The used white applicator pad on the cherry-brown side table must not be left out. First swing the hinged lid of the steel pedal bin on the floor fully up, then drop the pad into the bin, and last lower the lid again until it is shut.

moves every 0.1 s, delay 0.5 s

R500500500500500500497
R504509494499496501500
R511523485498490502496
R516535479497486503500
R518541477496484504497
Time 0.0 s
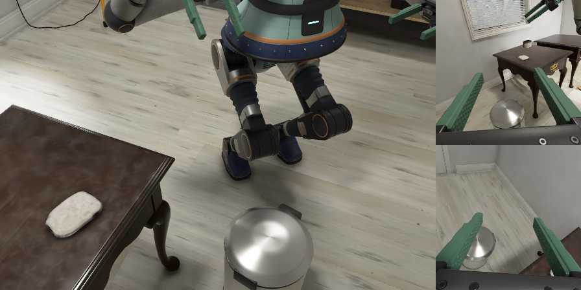C546 R504600421534550421416478450080e438623487 L610615456415508449449502586080e675647547

R518546479494484505500e502515518
R516549482493485506497
R513550487492486507500
R512552491491486507497
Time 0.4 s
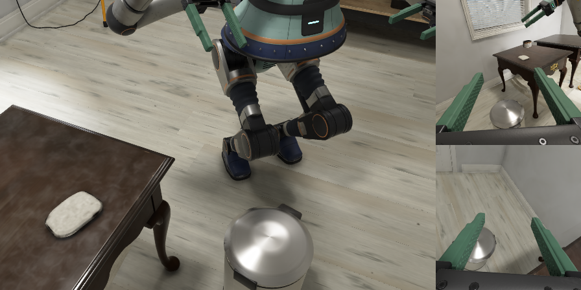C546 R507607417541550424422475442073e438626489 L610615456415508449449502586080e675647547

R512554495491486508500e501507514
R511553499491488510497e499502510
R510552503491488511500e499500507
R510552506490488511500e500500505
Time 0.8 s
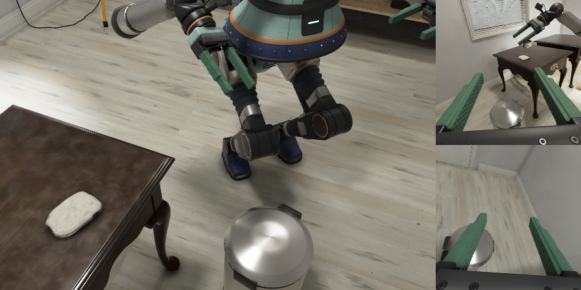C546 R515627409554548431440464429067e439632496 L610615456415508449449502586080e675647547

R511551508490488511500e499498502
R511548511491489512496e499497497
R511544512492489512500e500499494
R511542514492489512500
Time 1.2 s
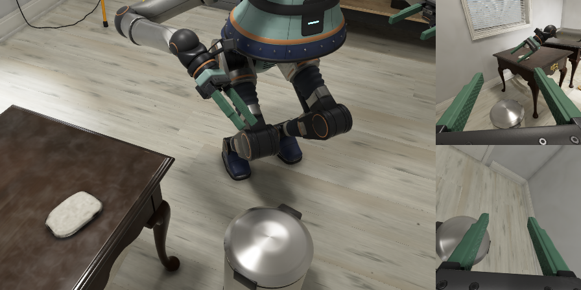C546 R519647407561546435458450425061e440636502 L610615456415508449449502586080e675647547

R511541514492488512500
R512539515492488512496
R513536516493489513500
R514534516493489513500
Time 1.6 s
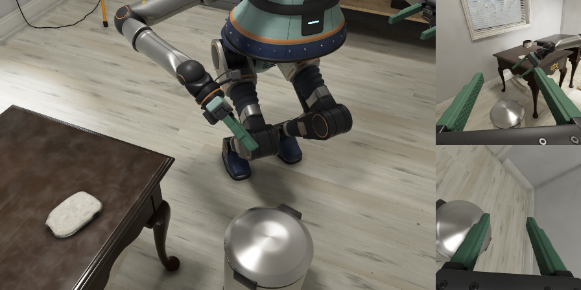C546 R524672411564548440484432428057e440635502 L610615456415508449449502586080e675647547

R514534516493488513500
R514533517493488513497
R516534517494488513500
R518538515494488512500
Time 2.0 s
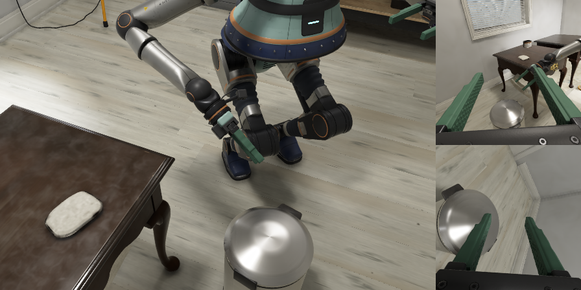C546 R529689418565553446509423437053e441637500 L610615456415508449449502586080e675647547

R520543509495490510500
R522547503497493508500
R521546496498496505500
R518543491
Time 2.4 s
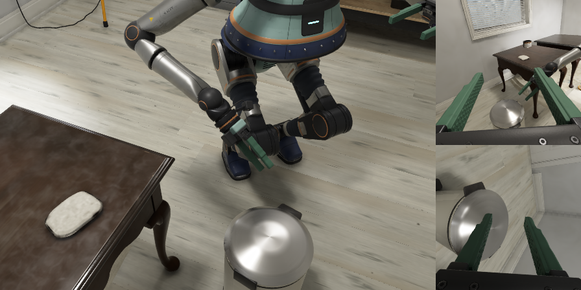C546 R535704425563560451535421449050e445645500 L610615456415508449449502586080e675647547

R514533491
R509521494
R505512497501500500500
hold
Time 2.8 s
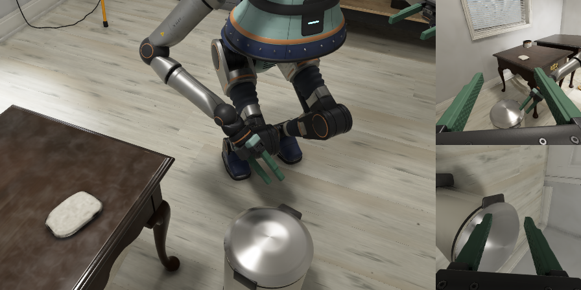C546 R544723428561565455552424461050e455656498 L610615456415508449449502586080e675647547

hold
hold
hold
R502509499
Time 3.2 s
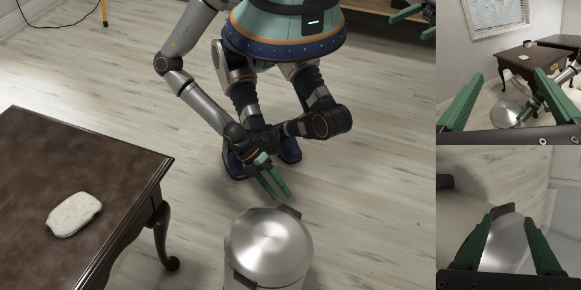C546 R549735424561565455553424462050e464664494 L610615456415508449449502586080e675647547

R505518498500500500497
R509520497
R511518495
R510514494
R508509495500500500494
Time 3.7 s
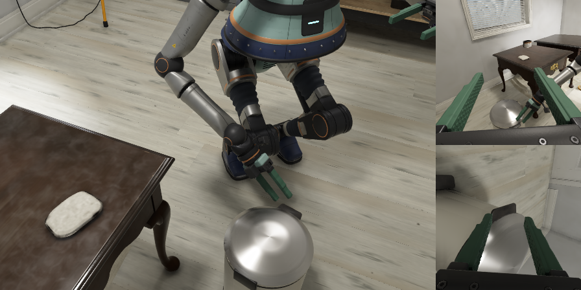C546 R549736424561566455553424461050e465664493 L610615456415508449449502586080e675647547

R504500496502501499500
R502490497504503497506
R499479496506507495500
R497470494509510493509
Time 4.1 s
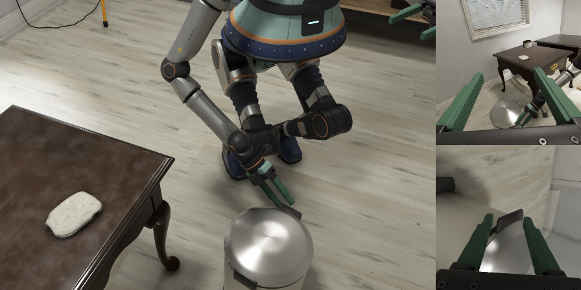C546 R553744423561565455553424462047e470667490 L610615456415508449449502586080e675647547

R496465490510512492500
R494464487511513491500
R492465484510513491500
R489467483510514491500
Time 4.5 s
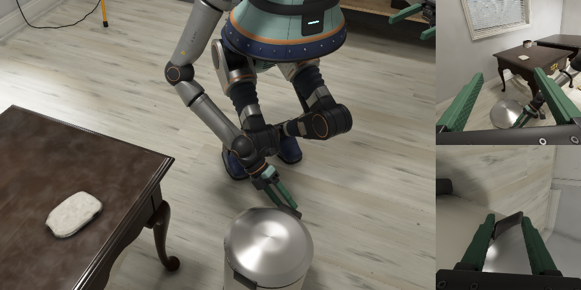C546 R555744421561565456551424458046e472667487 L610615456415508449449502586080e675647547

R488467483510514491500
R488468484509514491500
R487468483509515491500
R486468483509516491493
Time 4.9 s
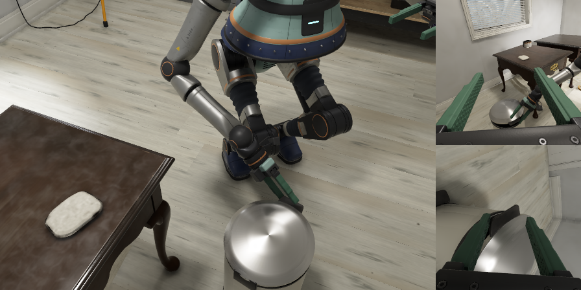C546 R553731418561565455533428440056e469667492 L610615456415508449449502586080e675647547

R485468482508516492500
R484470481508516493487
R482471478509516493500
R481470476509516494489
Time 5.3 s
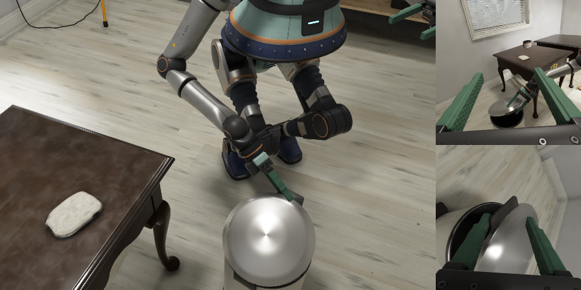C546 R549718412560565453513434426056e466665493 L610615456415508449449502586080e675647547

R480469474509515495500
R479469472510515495488
R479475471513513495500
R479480468515510496500e508489463
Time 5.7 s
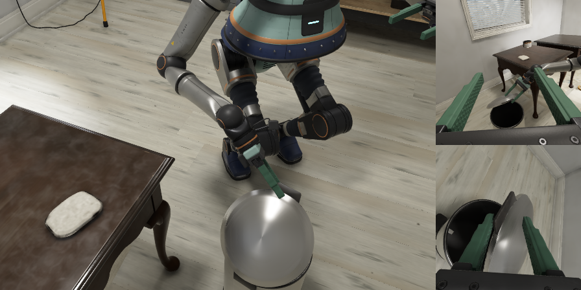C546 R543704405556564448488444418045e467666493 L610615456415508449449502586080e675647547

R476484464515508496500e510485460
R474487460514508497500e511481459
R475492462511508498500
R479496467509507499500
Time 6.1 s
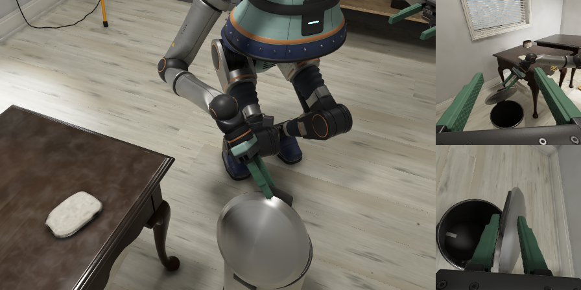C546 R534690392548568444461460417023e469665486 L610615456415508449449502586080e675647547

R482498473507506499500
R486500480504505500500
R490501485503504500500
R493501488502503500500
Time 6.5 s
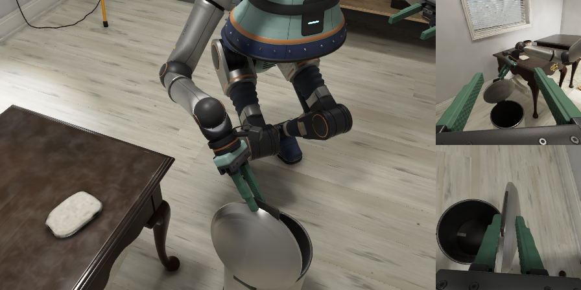C546 R523682377545576453447481418022e473658469 L610615456415508449449502586080e675647547

R497500494
R499500498
hold
hold
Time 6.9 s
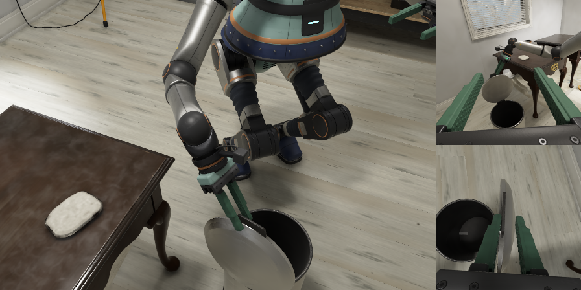C546 R515680365542580458439490421022e476651458 L610615456415508449449502586080e675647547

hold
hold
R493489505500500500512
R485478510500501500523
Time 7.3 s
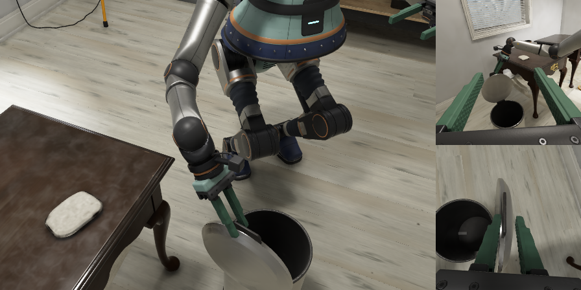C546 R512681361541581458437492423022e478649456 L610615456415508449449502586080e675647547

R472474512501504500500e482495507
R461479510502508500513e481494508
R452485505503512500500e480492509
R449493502503514500505e482492508
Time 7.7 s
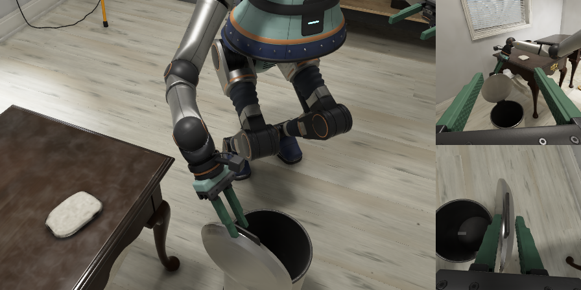C546 R512681361541581458437492423022e478649456 L610615456415508449449502586080e675647547

R446497503504515500500e482493509
R446497505504516500505e482493510
R447497508503516500500e482493512
R448497511503515500505e483494514
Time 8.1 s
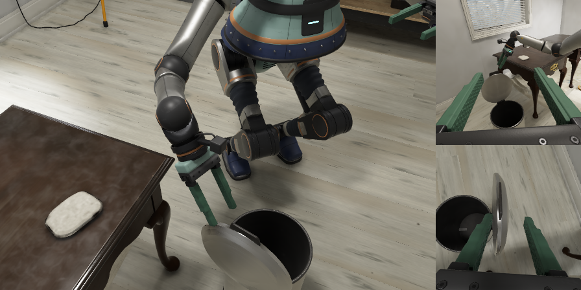C546 R503672365539581457433492426049e470647459 L610615456415508449449502586080e675647547

R449498515503515500500e483495515
R449498519503516500505e483496518
R451498523503515501500e485498519
R451498526504515501504e487499519
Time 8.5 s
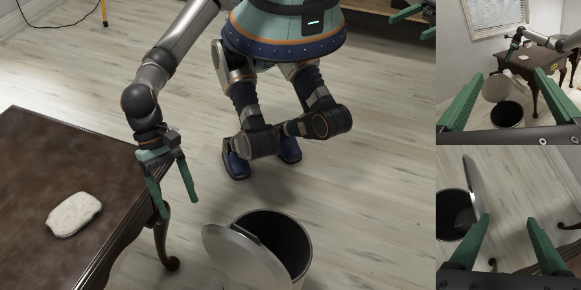C546 R478668367528584453417496444060e462644463 L610615456415508449449502586080e675647547

R453498528504515500500
R454498530503514500505
R455500530503514500500
R458503526503513500500
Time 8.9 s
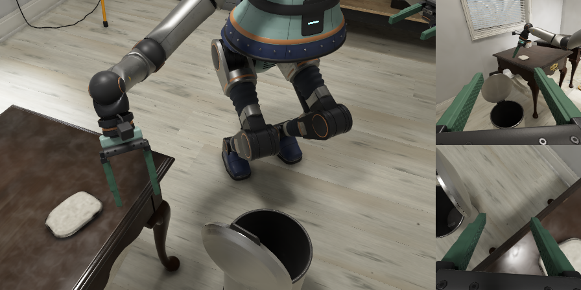C546 R456667374518585451407499464070e455642470 L610615456415508449449502586080e675647547

R470512506503510501500
R485519485502506501500
R494517479
R498510485
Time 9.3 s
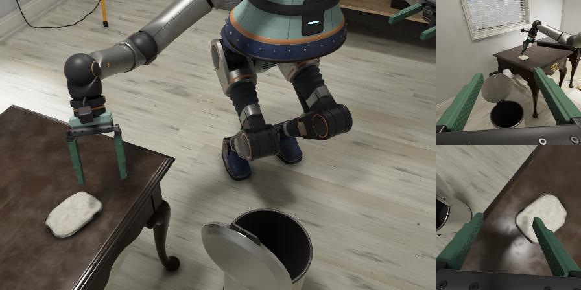C546 R436666386507587452401500485079e449642479 L610615456415508449449502586080e675647547

R501505491
hold
hold
hold
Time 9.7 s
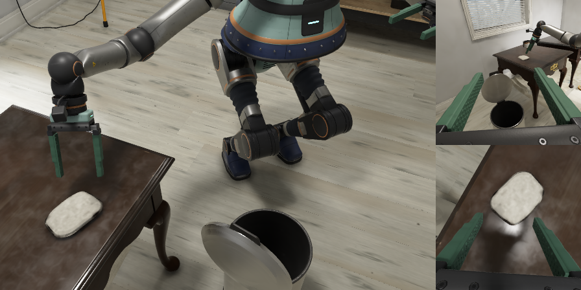C546 R423670389500589455400500500079e448640480 L610615456415508449449502586080e675647547

R497510502500496500500e503504499
R494519503500492500500
R495523503500493499500
R497521502500495500500
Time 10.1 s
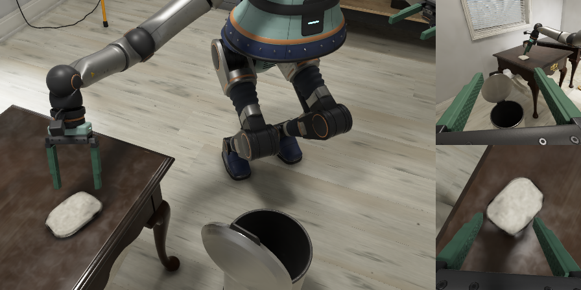C546 R422673385499589455400500501079e449639477 L610615456415508449449502586080e675647547

R498518501
R499515501
R500513501
R500511500
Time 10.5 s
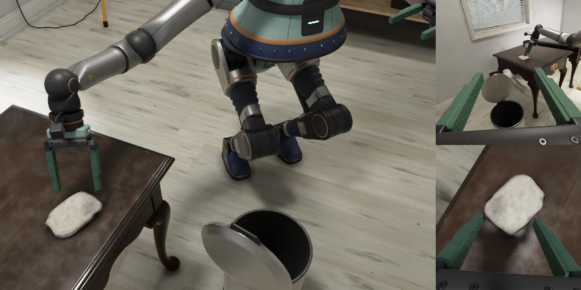C546 R421676385501589455400500497079e449640476 L610615456415508449449502586080e675647547

R500506500
hold
hold
R501505500500500499490
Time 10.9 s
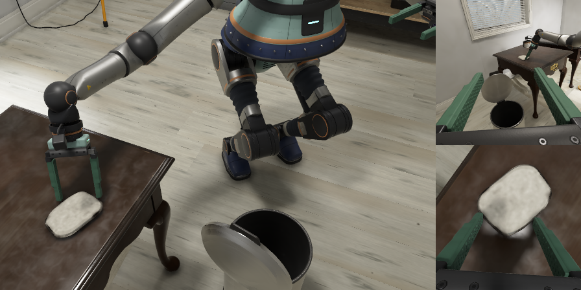C546 R420684386504589455400500490079e450641476 L610615456415508449449502586080e675647547

R501504500500500499490
R501505500501500499490
R502504501501500499490
R502504501501500499490
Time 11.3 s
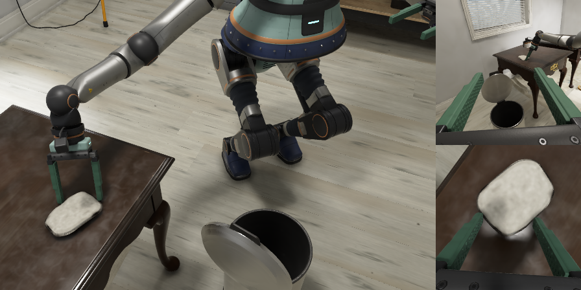C546 R420687386504589454400499490079e451642477 L610615457415508449449502586080e675647547

R502504501501500499490
R501504501501500499490
R502504501501500499490
R502504501501500499490
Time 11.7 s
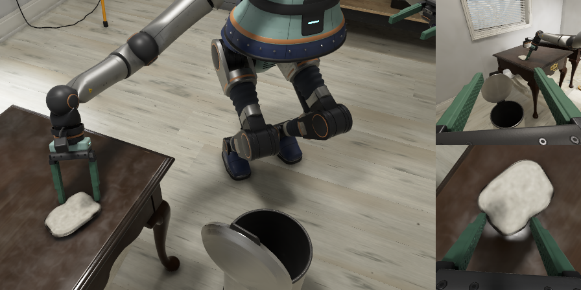C546 R420687386504589454400499490069e451642477 L610615457415508449449502586080e675647547

R502504500501500499490
R502504500501500499490
R502504500500500499490
R502504501500500499490
